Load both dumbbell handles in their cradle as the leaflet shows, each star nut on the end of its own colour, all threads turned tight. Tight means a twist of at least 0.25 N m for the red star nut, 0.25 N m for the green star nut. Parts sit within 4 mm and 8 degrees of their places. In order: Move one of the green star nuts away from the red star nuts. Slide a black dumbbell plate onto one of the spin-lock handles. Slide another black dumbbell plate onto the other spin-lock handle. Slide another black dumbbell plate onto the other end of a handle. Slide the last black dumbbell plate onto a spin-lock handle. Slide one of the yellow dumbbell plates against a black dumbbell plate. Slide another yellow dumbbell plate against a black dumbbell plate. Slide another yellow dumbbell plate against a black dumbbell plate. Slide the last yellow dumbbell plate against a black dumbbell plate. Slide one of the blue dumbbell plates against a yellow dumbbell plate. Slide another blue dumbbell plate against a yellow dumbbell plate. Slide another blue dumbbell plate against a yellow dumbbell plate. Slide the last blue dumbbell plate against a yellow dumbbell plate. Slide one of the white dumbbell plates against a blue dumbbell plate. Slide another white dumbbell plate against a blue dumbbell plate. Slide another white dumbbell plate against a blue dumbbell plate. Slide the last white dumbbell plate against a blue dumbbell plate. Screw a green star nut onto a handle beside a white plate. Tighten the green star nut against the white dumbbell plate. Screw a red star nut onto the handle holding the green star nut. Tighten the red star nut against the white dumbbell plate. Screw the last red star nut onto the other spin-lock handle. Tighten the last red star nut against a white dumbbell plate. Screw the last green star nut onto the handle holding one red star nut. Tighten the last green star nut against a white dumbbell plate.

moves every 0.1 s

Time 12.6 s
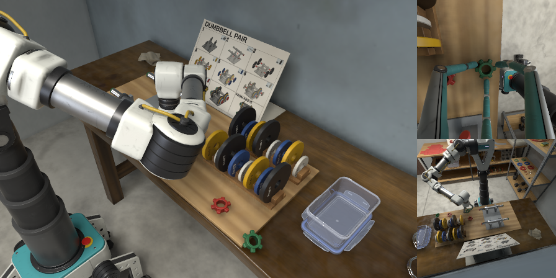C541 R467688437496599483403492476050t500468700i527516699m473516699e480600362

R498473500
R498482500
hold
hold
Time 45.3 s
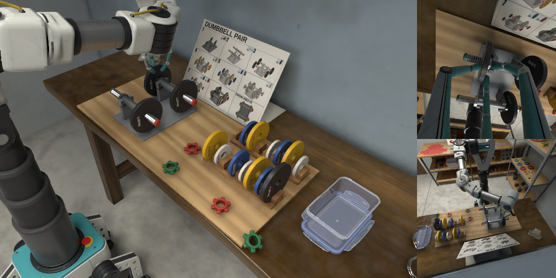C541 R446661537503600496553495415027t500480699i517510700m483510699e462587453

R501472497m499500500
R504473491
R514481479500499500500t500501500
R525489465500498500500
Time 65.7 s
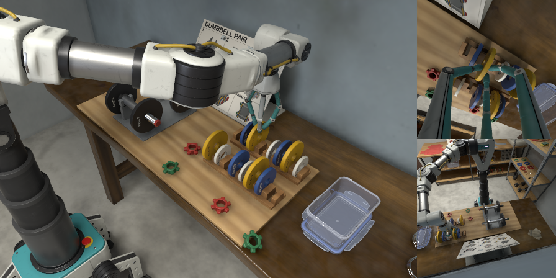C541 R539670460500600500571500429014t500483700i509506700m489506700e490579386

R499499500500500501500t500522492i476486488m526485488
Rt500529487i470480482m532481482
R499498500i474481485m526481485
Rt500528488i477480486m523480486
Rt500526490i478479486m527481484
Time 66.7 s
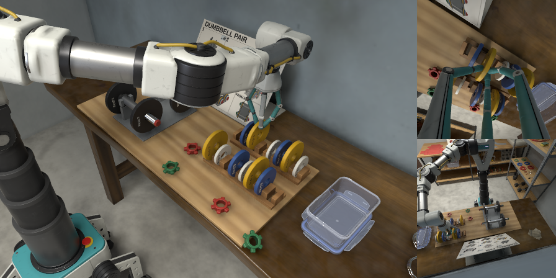C541 R539666460499600500571500430004t500486698i502505697m497505698e490577386

R496432501
R492423506
R486423512
R474432522
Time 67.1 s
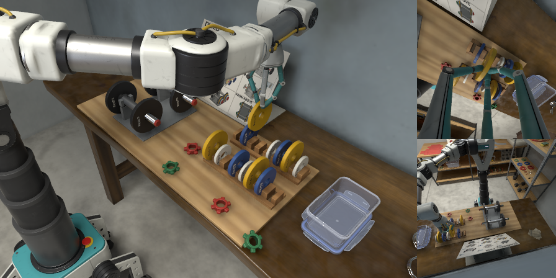C541 R537646461500600500571500429004t500486698i502505697m497505698e491569384

R464444532
R454460541
R448474547m526481484e500491527
R444486550e499495530
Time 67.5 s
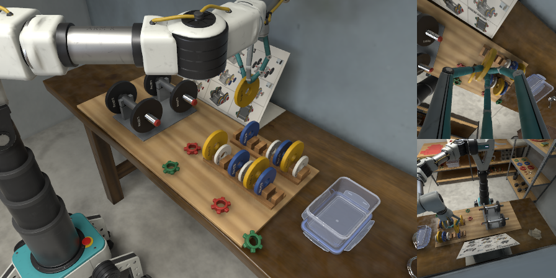C541 R525632472500600500571500429004t500486698i502505697m497505698e491564390

R443492551e498497532
R443495551
R443496551
R443496552
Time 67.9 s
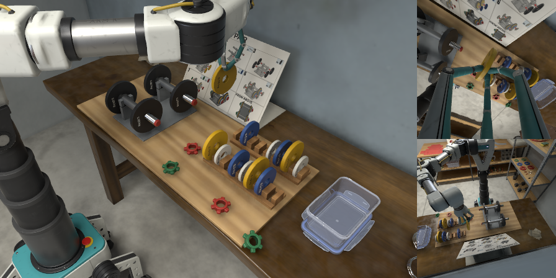C541 R508631488500600500571500429004t500486698i502505697m497505698e490563401

R443496552
R443496551
R443496551501500500500
R443497551
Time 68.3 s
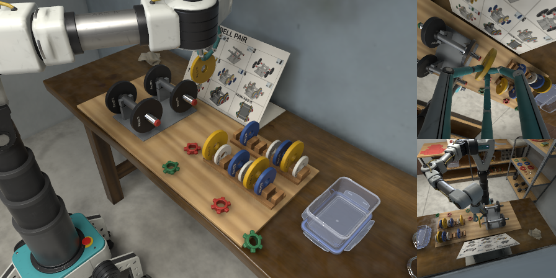C541 R490631504500600500571500429004t500486698i502505697m496505698e487564416

R442497551
R442497551m528482483
R442496551
R443496551
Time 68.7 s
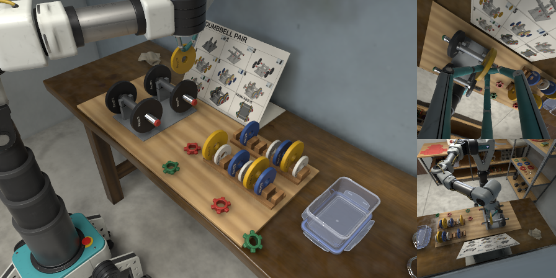C541 R473631521500600500571500429004t500486698i502505697m496505698e480564432

R443496551
R443496551
R443496551
R443497551
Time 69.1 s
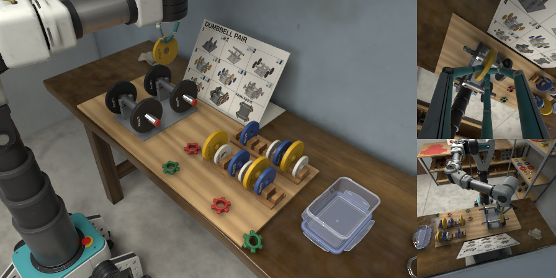C541 R455631537499600500571500429004t500486698i502505697m496505698e469563449

R443499551
R445507550
R448517547
R455533540
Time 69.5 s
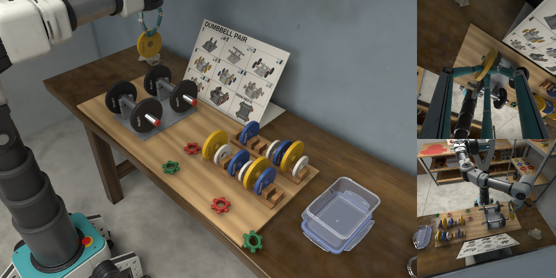C541 R438633553499600500571500429004t500486698i501505697m496505698e453564464

R464547531
R476558520
R486563511
R493557504
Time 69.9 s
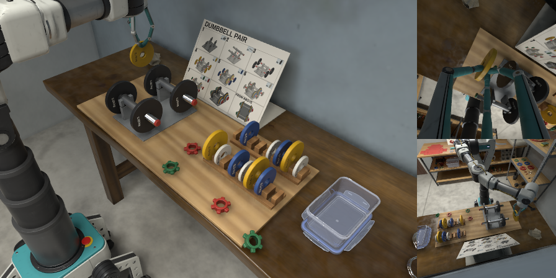C541 R429651561499600499571500429004t500486698i501505697m496505698e441572472

R496545501
R498527499
hold
hold
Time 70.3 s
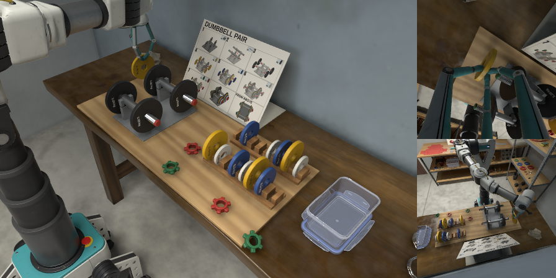C541 R428663561500600500571500429004t500486698i501505697m496505698e438579473

hold
Rm527481484
hold
hold
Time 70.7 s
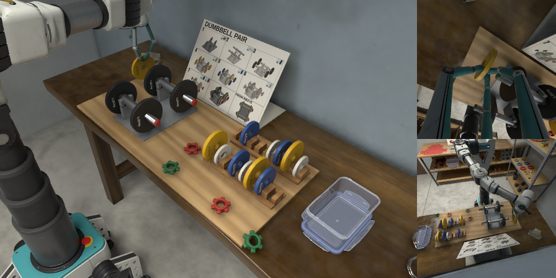C541 R428663561500600500571500430004t500486698i501505697m496504698e438579472

Rm528482483
R499496498
hold
hold
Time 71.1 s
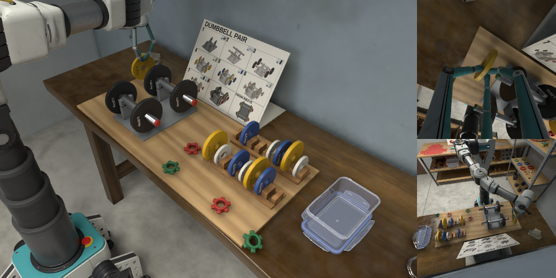C541 R428663561500600500571500430004t500486698i501505696m495504698e438579472

R499497498
hold
hold
hold
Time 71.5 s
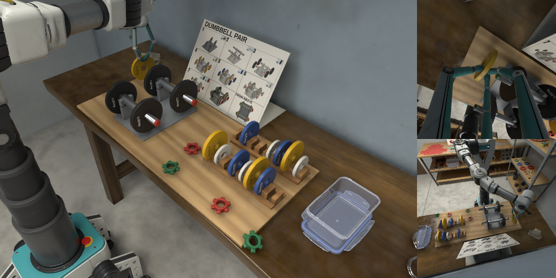C541 R428664561500600500571500430004t500486698i500505696m496505698e438579472

hold
R502497490500497499500
R506499480500494499500
R511499473499492499500
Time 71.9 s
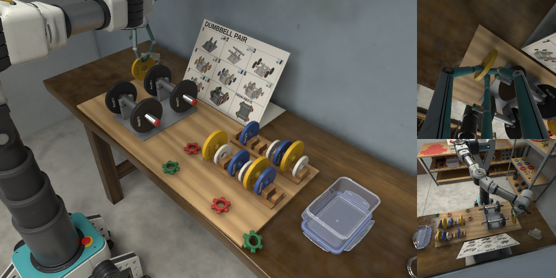C541 R429664559500600500573500431004t500486698i500505696m496504698e441579471

R512499471499492500500
R512498475
R511497480500497500500i476481485
R512497483
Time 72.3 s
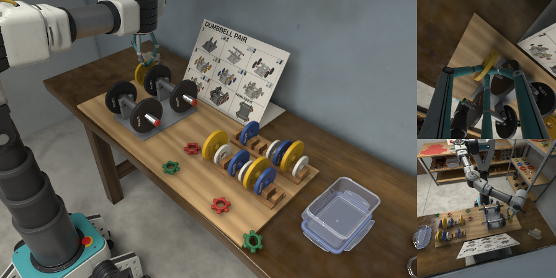C541 R434665551501600500577499436004t500486698i500505696m496504698e451580464

R514497483t500526490i477481486m528482484
R517497481m527482484
R518499480t500520493i482486490m521486489
R513498484t500507498i494495497m508495497
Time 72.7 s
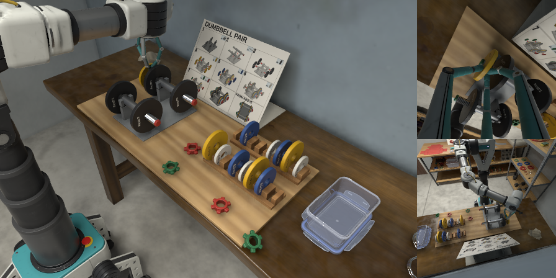C541 R439665546501600500577499437004t500486699i500505696m496504698e457580459

Rt500500499i501500500m500501500
Rt500499500i501501500m499501500
R500498498t500500499i502501500m499502499
Rt500500499i501501500m499502500
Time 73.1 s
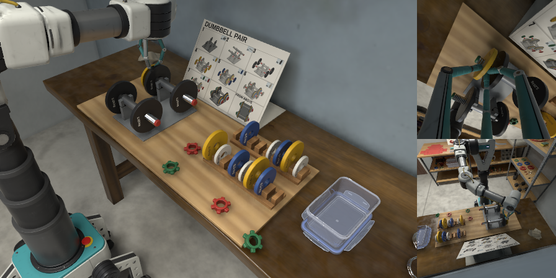C541 R441664544501600500577499437009t500482699i503506697m493504698e460579457

Rt500499500i502501500m498503500
Rt500499500m498504500
R500499499
R500492499t500500499i500501500m498504500
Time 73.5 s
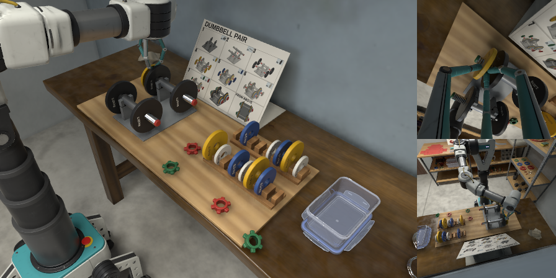C541 R441664544501600500577499437012t500480699i504507697m492505698e460579457

R499484499500501500500t500498499i503503500m495506500
R500477498500505500500t500491500i514506501m485511501
R501475497500508500500t500484501i520508502m478514501
R504481494500508500500t500483501i521508502m473516501
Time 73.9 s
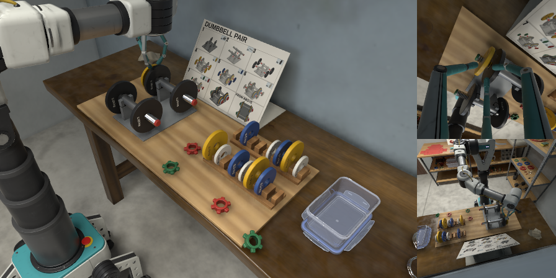C541 R441658543501600500574499433046t500467699i521514699m474516698e461577457

R507489491500506500500t500485500i518508501m474516499
R508496489t500492500m489506500
R507502489t500498500i506503500m502497501
R505512492t500502500m508494501
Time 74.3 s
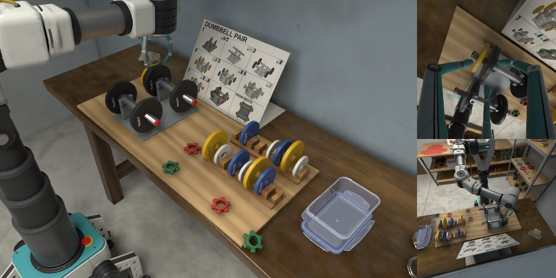C541 R444657540501600500571500430074t500457699i535521699m460524699e464576454

R503522495m506496501
R501530498
R501532498
R504525494
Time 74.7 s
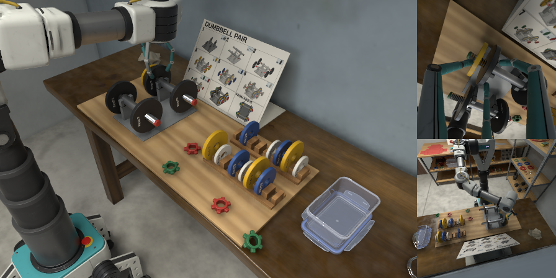C541 R445666539500600500571500430071t500457699i535521699m464521700e464580453

R509515489t500502501
R513507485
R514503484t500505500
R507501492t500506500
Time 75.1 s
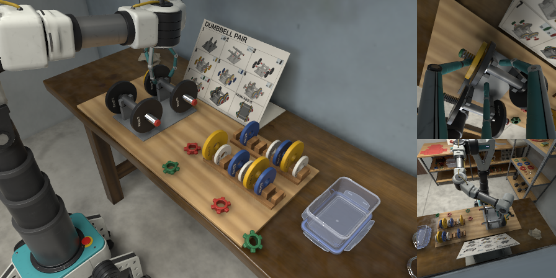C541 R449669535500600500571500430072t500455700i535521699m464521700e467582449

R499500500t500506500
R495499505t500506500
R495499504t500506499
hold
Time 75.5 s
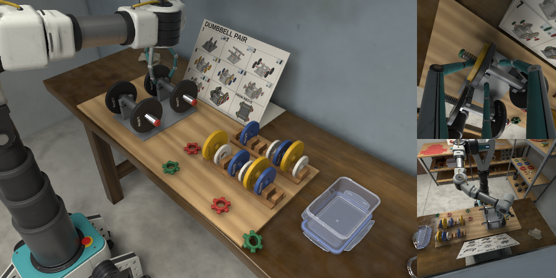C541 R448669536500600500571500430068t500461700i535521699m464521700e466582450

Rt500502499
Rt500501500
Rt500500499
Rt500499500
hold
hold
R498499501t500499500
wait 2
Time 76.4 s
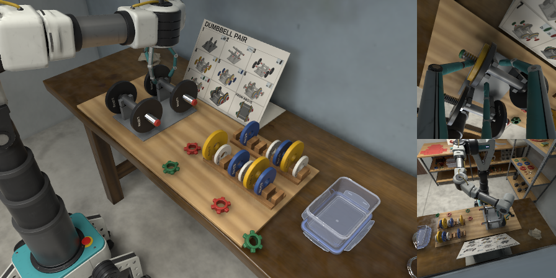C541 R448669536500600500571500430070t500459699i535521699m464521700e466582450

hold
hold
R499488500
R499476499
R501460496
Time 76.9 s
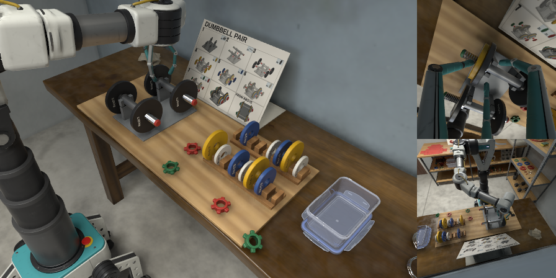C541 R448665536501600500571500430070t500459699i535521699m464521700e466580450

R505452490t500502500i498498500m502498500
R512456477t500508500i493496500m507496500
R521466464t500512500i490494500m511494500
R531480447t500512500i490494500m511494500
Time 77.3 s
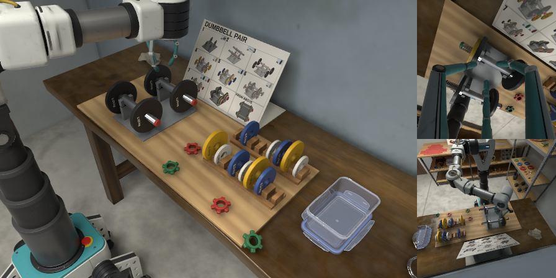C541 R452652529501600500571500430050t500469699i527516699m473516700e472574444

R538489435t500511500i490494500m511494500
R543495427t500506500i495497500m505497500
R545497423t500507498i491495498m509494497
R545498422t500501500i499499500m502499500
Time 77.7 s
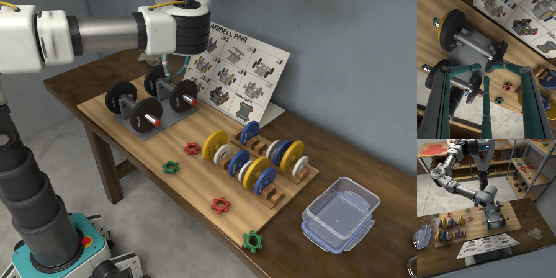C541 R467651507501600501571500430027t500480698i517510698m483509698e484572423

R545499422t500501500i498499500m503498500
R545499422t500511498i487492496m513492496
R545499422t500500501i500500501m501500501
R545499422t500502500i497498500m503498500
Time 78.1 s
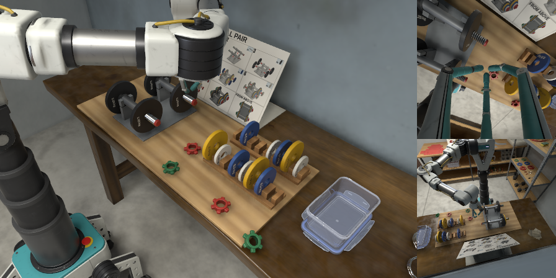C541 R482651483501600501571500430017t500483699i513507698m488507698e490572397

R545499422t500496502i506504503m493504503
R545499424i503502501e494494424
R543501428e491493431
R536509438
